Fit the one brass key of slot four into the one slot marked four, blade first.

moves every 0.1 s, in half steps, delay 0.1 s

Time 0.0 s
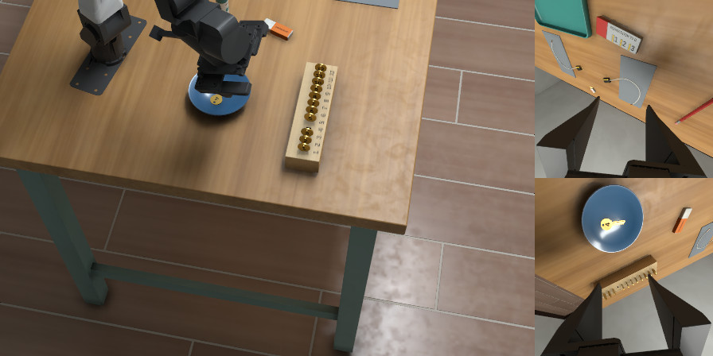C560 R482795476546588515537466587075 L544796633529582450533540585075

hold
R500500500492474497500
R500500502479432490500
R498500502465390483500
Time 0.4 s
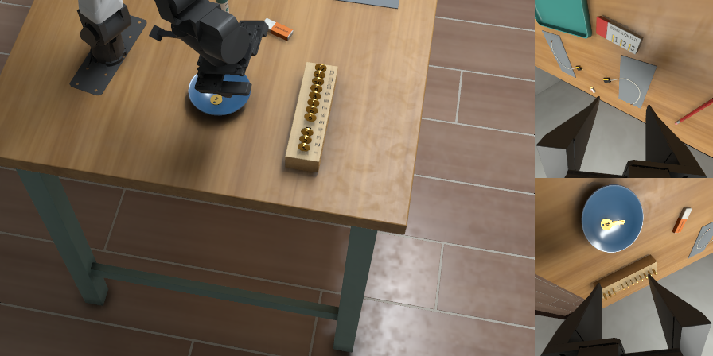C560 R482795476546588515537466587075 L544796633529582450533540585075

R498498504456354473492
R499498512457346467500
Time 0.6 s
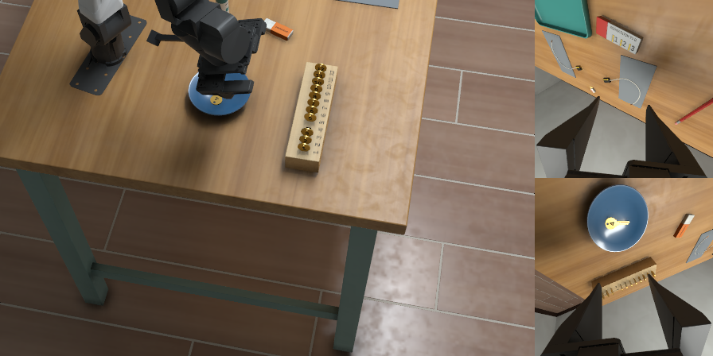C560 R481795476545588516525470592075 L544796633529582450533540585075

R492502521469362464485
R484512529481384465500
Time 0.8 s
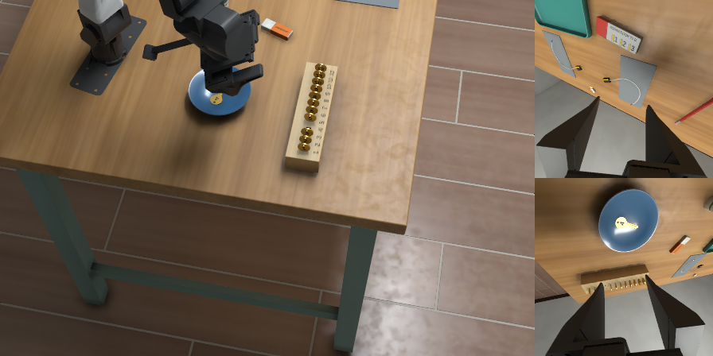C560 R481795476544588521496479598067 L544796633529582450533540585075

R475520536493406468486
R469532539497424468500
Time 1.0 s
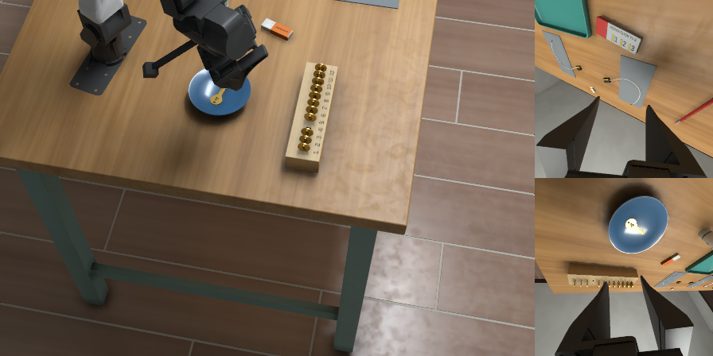C560 R480795477543586528463488592041 L544796633529582450533540585075

R467540535499434468493
R468548527501446468500
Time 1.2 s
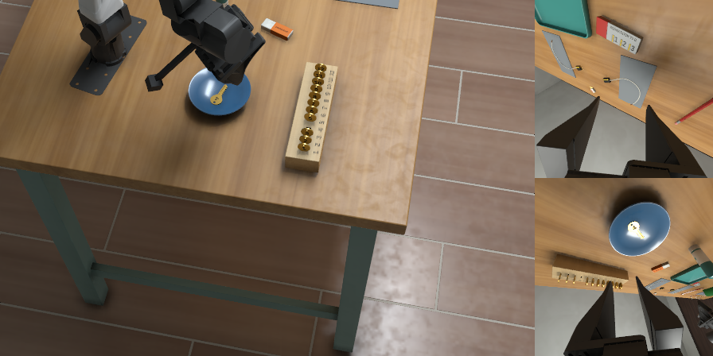C560 R478798479541584535449489585031 L544796633529582450533540585075

R472562522504454470500
R475572518506464475500
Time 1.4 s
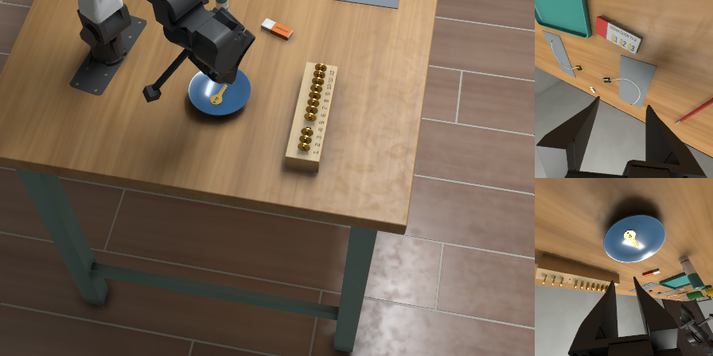C560 R475802481541582540440491579031 L544796633529582450533540585075

R481576516508474479500
R489570511507482485500
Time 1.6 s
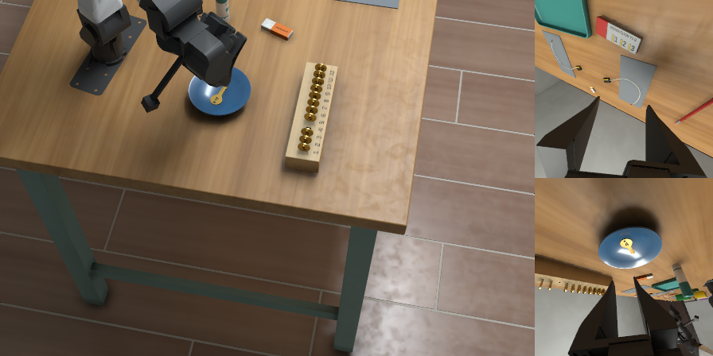C560 R473805482541580544435492576031 L544796633529582450533540585075

R495560508507488489500
R500546506
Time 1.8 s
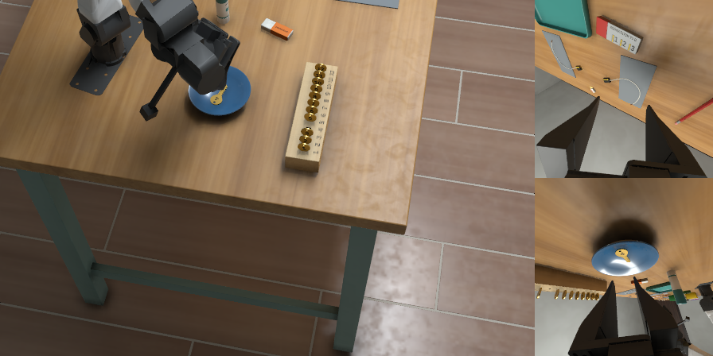C560 R471811484541578548431492572031 L544796633529582450533540585075

hold
R504518502
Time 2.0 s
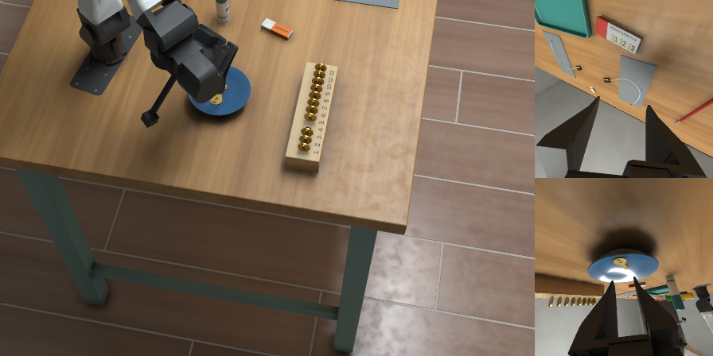C560 R471813484540577549430491571031 L544796633529582450533540585075

hold
hold
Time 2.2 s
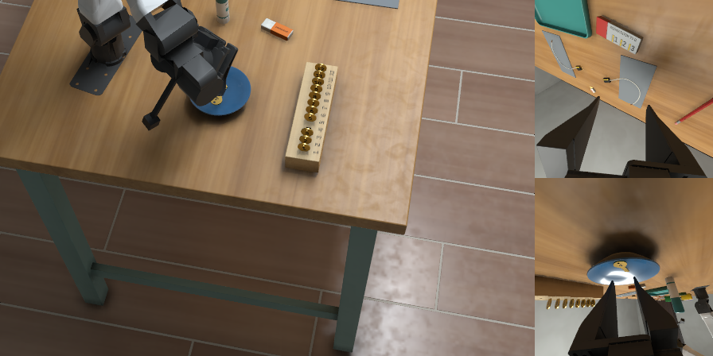C560 R471814484541577550429492570031 L544796633529582450533540585075

hold
R500510502
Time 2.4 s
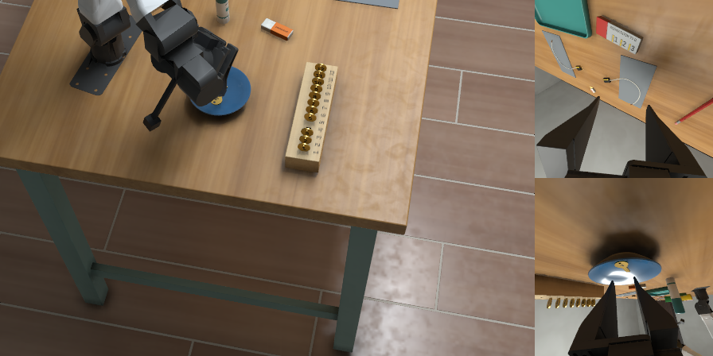C560 R471814484541576549429493570031 L544796633529582450533540585075

R504520496502500496500
R505530490500502494500
R503538490
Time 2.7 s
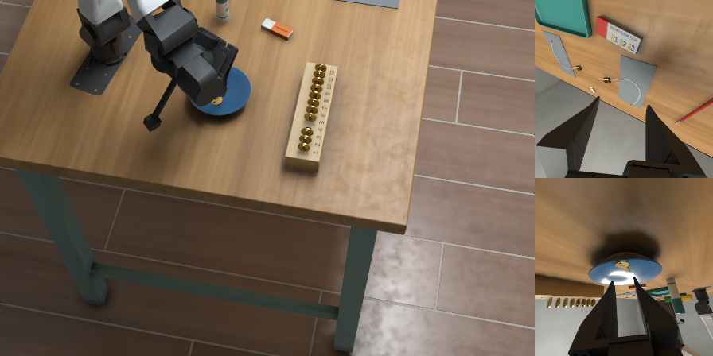C560 R471815484542576549429494570031 L544796633529582450533540585075

R499538492502502496500
R500536496504502500500
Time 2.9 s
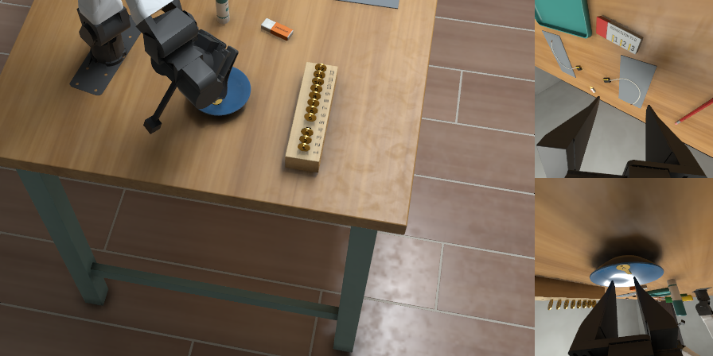C560 R471816483542576549429494570031 L544796633529582450533540585075

R498532500506502502500
R494530500504500504500
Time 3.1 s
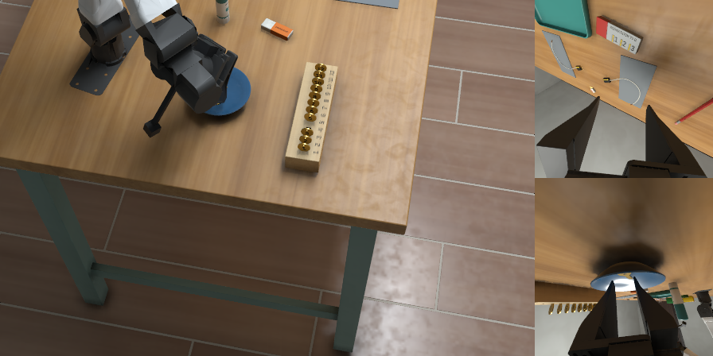C560 R471818483542576549430494571031 L544796633529582450533540585075

R488528499503500508500
hold
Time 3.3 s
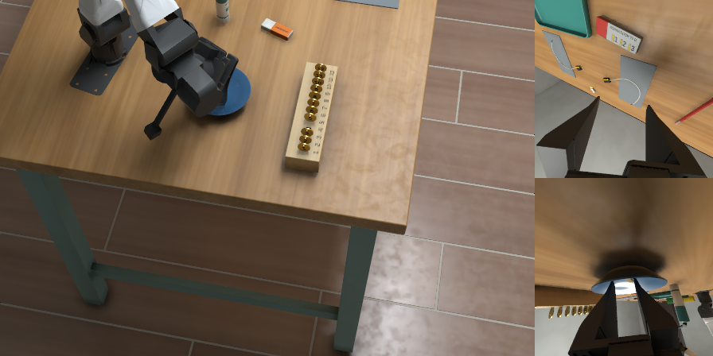C560 R471820483542576549430493571031 L544796633529582450533540585075

hold
hold
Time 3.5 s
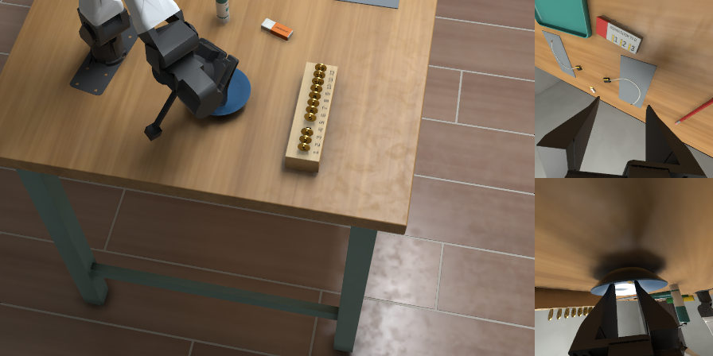C560 R471820483542576550430492571031 L544796633529582450533540585075

R488520497500500506497
hold
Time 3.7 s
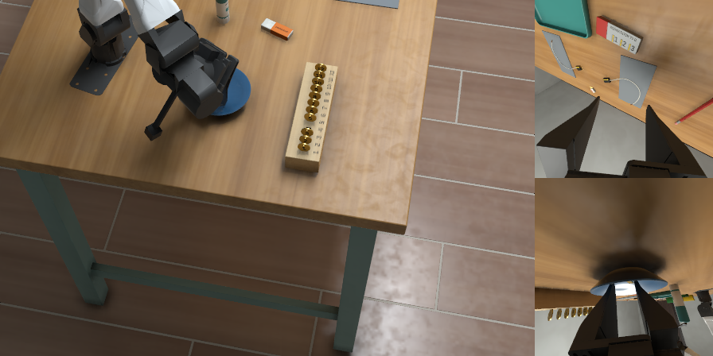C560 R471820483542576550430492571028 L544796633529582450533540585075

R488520497500500506497
hold
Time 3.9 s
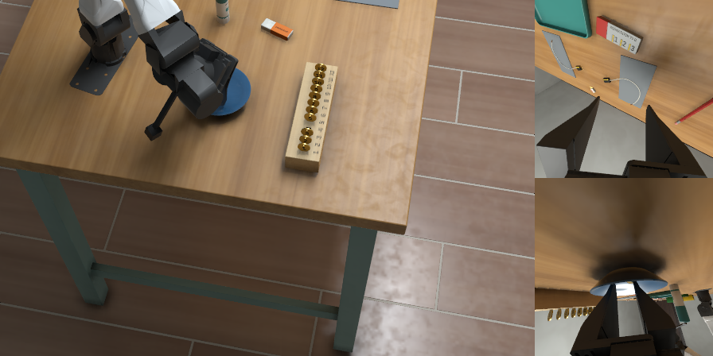C560 R471820483542576550430492571025 L544796633529582450533540585075

R488520497498498506497
hold
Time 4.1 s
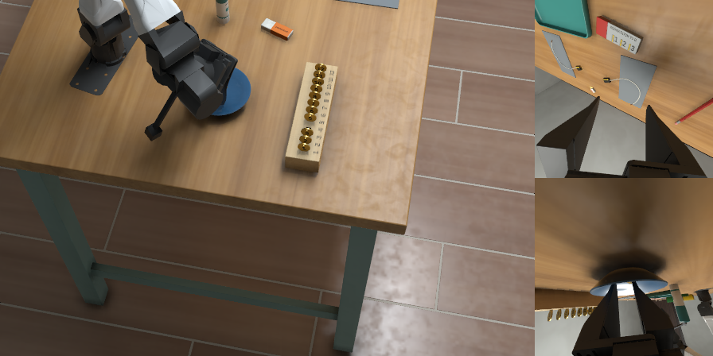C560 R471820483542575550430492571022 L544796633529582450533540585075

R488518497498498506497
hold
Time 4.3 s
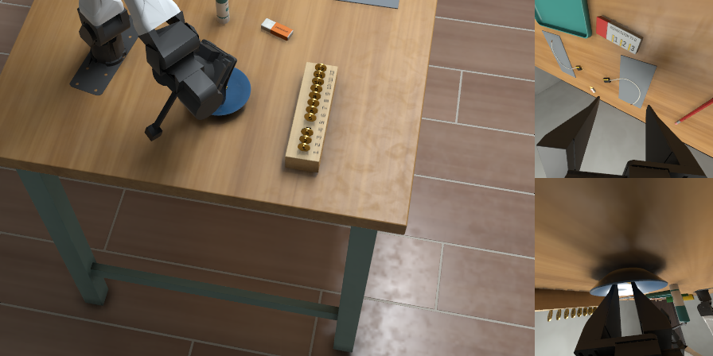C560 R471820483542575550430492571020 L544796633529582450533540585075

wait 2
R493498489490500501500
R499478482484498495500
R498458476476492496500
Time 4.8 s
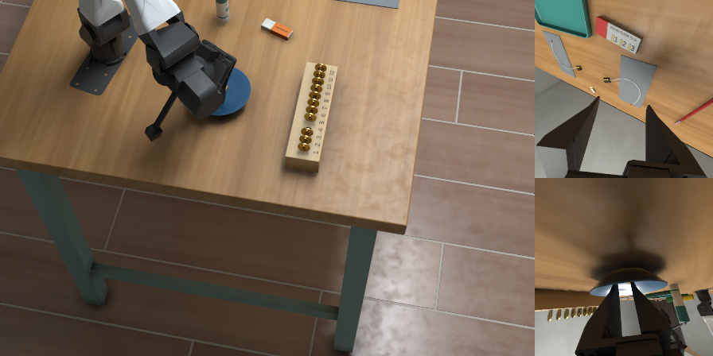C560 R471820483542575550430492571020 L544796633529582450533540585075

R499442468470484500500
R512442445466478507500
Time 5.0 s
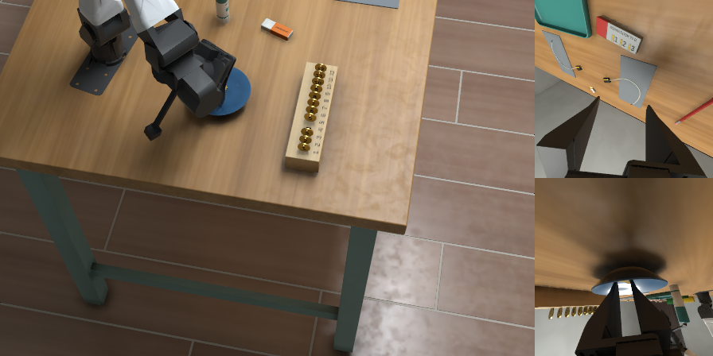C560 R471819482542577548429495570020 L544796633529582450533540585075

R528450420465472513500
R538464399461468517500
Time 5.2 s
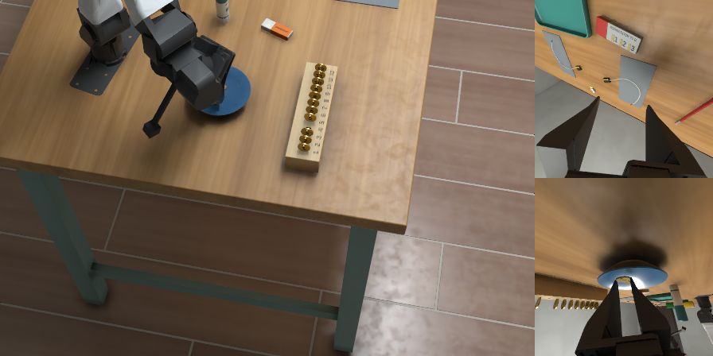C560 R472815479541580544427499568020 L544796633529582450533540585075

R541480386462466521500
R540490378460466523500
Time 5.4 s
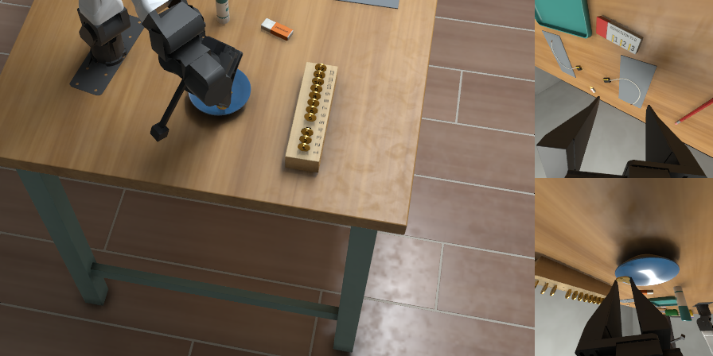C560 R476811473537584539423504564020 L544796633529582450533540585075

R542490374458466523500
R548488370456466522500
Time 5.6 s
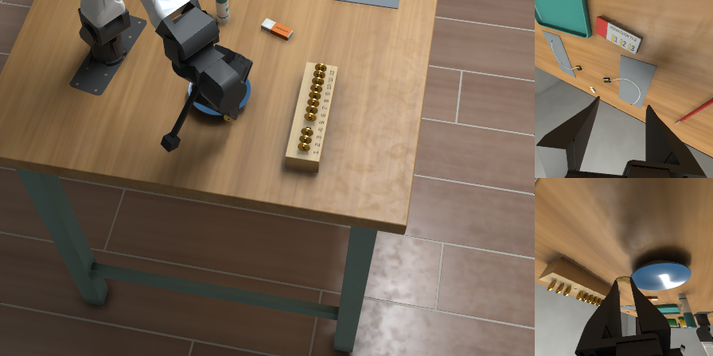C560 R480810463530589533419506558020 L544796633529582450533540585075

R558488367451466520500
R567490364449466518500
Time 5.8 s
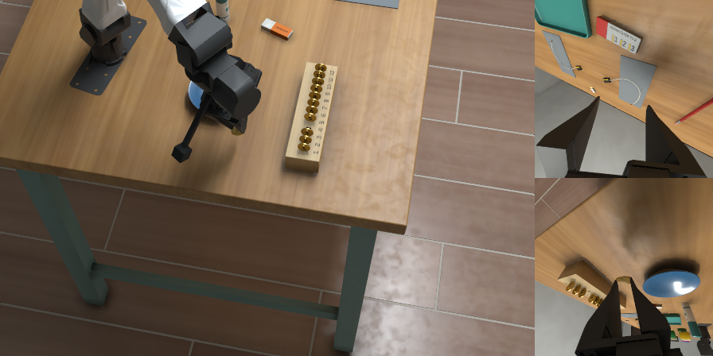C560 R484809454526593526415509552020 L544796633529582450533540585075

R580494365447468516500
R594500374445470516500
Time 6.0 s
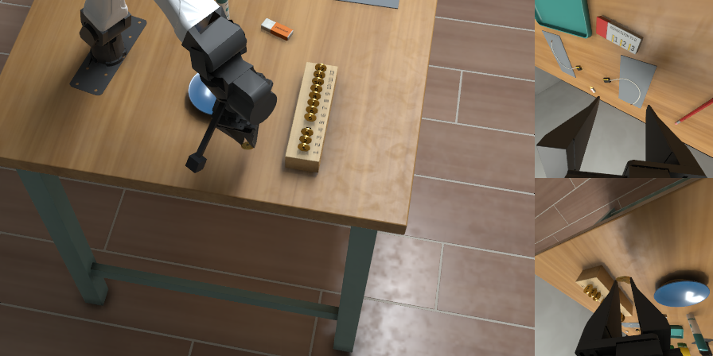C560 R488808448523595520413511547020 L544796633529582450533540585075

R606508391445472514500
R608522425451472514500
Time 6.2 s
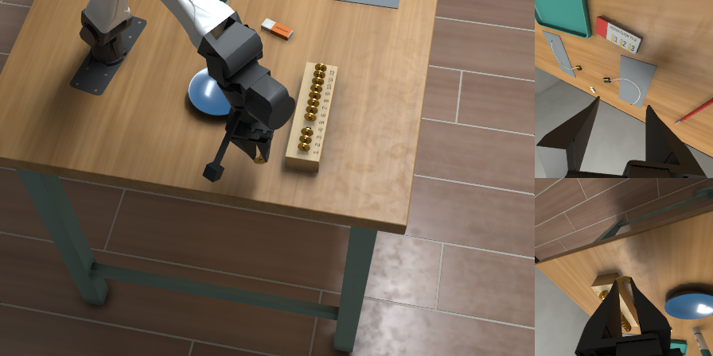C560 R493808440519598511410514541020 L544796633529582450533540585075

R603534460461472513500
R579534480
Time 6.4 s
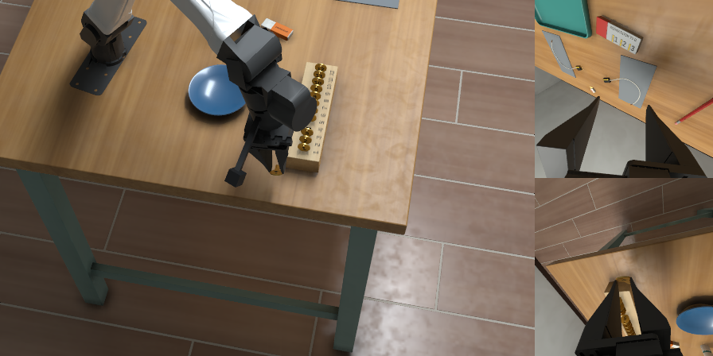C560 R502809435516599500407515532020 L544796633529582450533540585075

R551526490481484508500
R529514488
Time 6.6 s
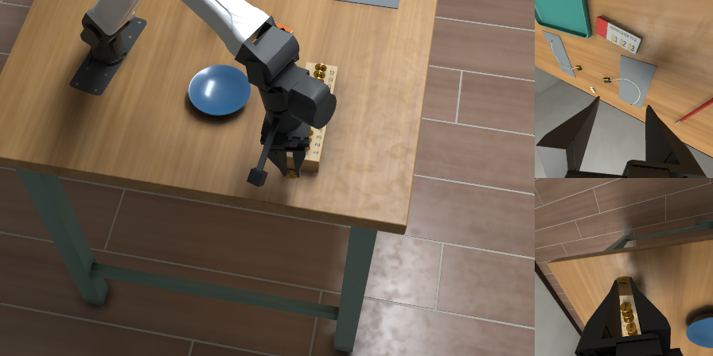C560 R506811435514599497405514528020 L544796633529582450533540585075

hold
hold
